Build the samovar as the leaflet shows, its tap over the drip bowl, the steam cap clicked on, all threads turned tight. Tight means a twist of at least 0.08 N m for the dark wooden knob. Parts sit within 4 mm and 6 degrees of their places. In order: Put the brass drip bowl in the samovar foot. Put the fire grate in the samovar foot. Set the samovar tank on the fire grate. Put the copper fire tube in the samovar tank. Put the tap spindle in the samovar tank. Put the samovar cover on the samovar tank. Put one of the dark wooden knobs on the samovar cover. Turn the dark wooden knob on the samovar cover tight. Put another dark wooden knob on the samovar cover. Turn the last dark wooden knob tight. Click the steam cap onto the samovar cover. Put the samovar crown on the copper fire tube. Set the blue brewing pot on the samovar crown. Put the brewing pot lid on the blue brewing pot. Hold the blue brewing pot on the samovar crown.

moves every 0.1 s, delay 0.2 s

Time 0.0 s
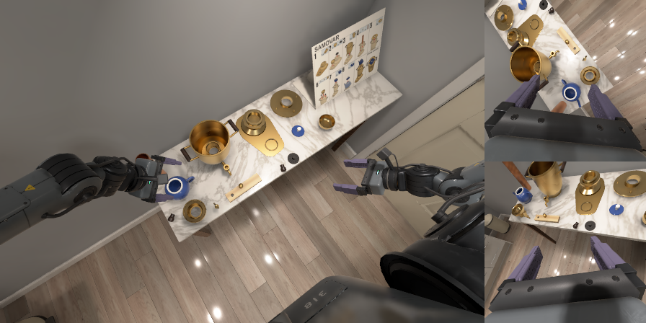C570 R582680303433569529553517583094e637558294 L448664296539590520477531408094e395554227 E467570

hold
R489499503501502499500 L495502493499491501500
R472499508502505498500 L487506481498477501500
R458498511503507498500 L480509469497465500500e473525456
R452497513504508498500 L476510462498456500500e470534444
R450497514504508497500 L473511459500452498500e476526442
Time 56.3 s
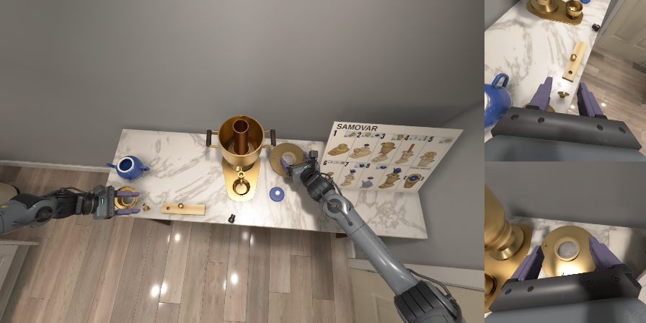C569 R551709336479562575596500527088e597638219 L406701289570570513518501402049e357583241 E505569

L499505500
L500502501
hold
hold
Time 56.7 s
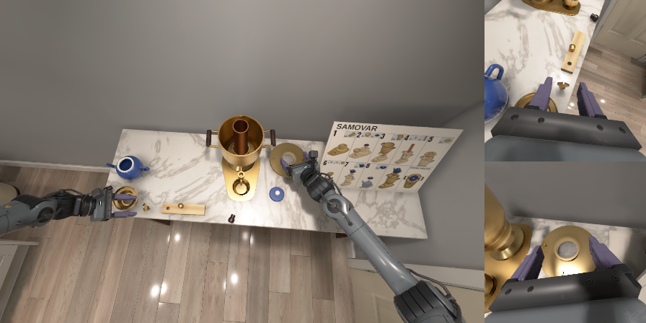C569 R551709336479562575596500527088e597638219 L402705288570571511515500401049e359585243 E505569

L505510501500501500500
L509520502500502500500
L512523502
L510521502
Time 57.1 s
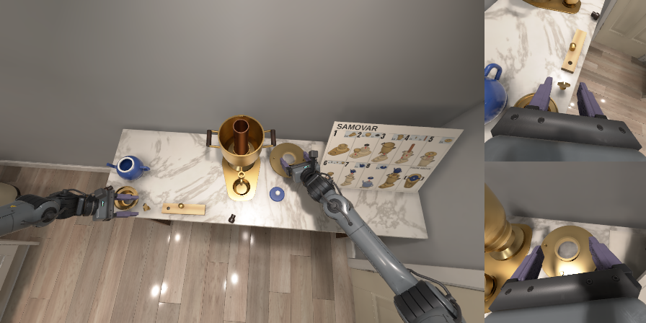C569 R551709336479562575596500527088e597638219 L404709288570571510514500401049e360587244 E505569

L508519501
L507516501
L504510501
hold
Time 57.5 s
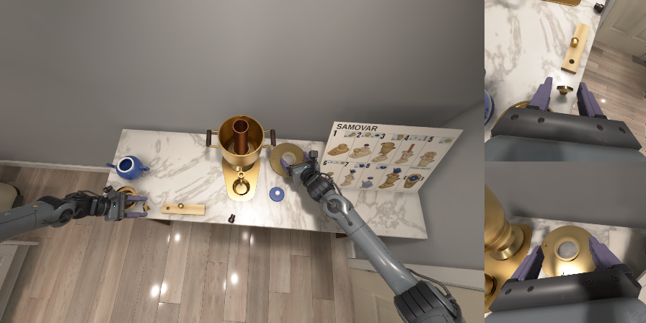C569 R551709336479562575596500527088e597638219 L408718289570571509513500401049e364595248 E505569

hold
L500499500500500500460
L500500500500500500460
L500500500500500500460
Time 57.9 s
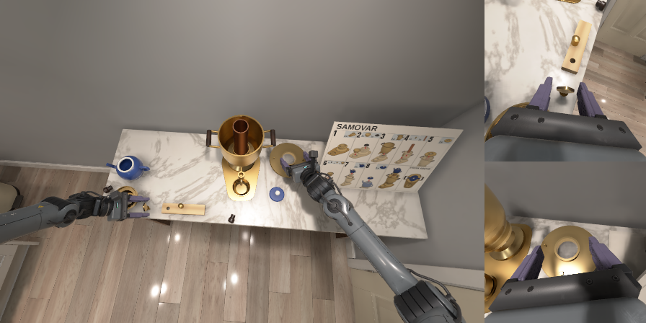C569 R551709336479562575596500527088e597638219 L409719289570571510514500401049e366597249 E505569

L500500500500500500460
L500500500500500500468
hold
L500498500
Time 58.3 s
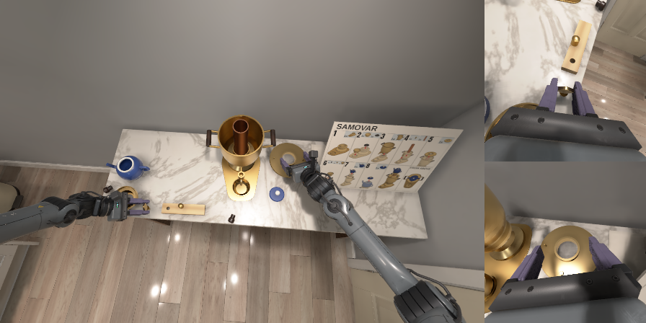C569 R551709336479562575596500527088e597638219 L409719289570571510514500401030e366597249 E505569

L500488500
L500479500
L499477500
L500481500
L500489500
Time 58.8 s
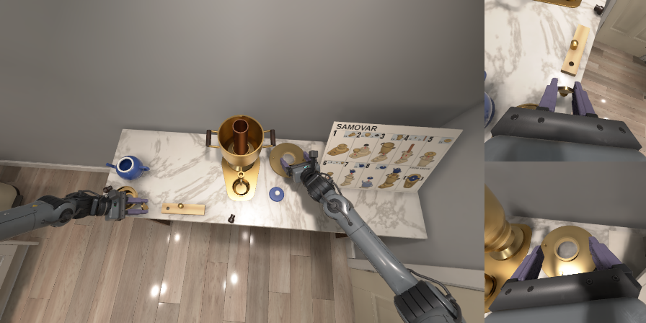C569 R551709336479562575596500527088e597638219 L409714289570571510514500401030e363593247 E505569

hold
hold
hold
L514496505500494500500
